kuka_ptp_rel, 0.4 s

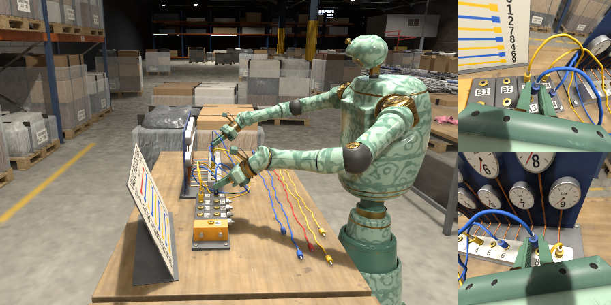R joints 67 51 -70 71 86 -29 2, 695 -345 127, 78 28 -56, 35 -94 1, 15. L joints 71 45 -79 84 51 -36 50, 680 228 127, 78 -28 -56, -32 -95 2, 15. Torso joints 359. Base. Camera 688 1447 610, -4 -96 -28, -100 4 1

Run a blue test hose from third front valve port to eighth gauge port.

R: PTP_REL {A1 -0.44, A2 0.25, A3 -0.10, A4 0.41, A5 -0.53, A6 0.50, A7 0.28}
R: GRIP(0.0)
L: PTP_REL {A1 0.10, A2 0.22, A3 -0.96, A4 0.24, A5 -1.11, A6 0.65, A7 1.16}
L: GRIP(0.2)
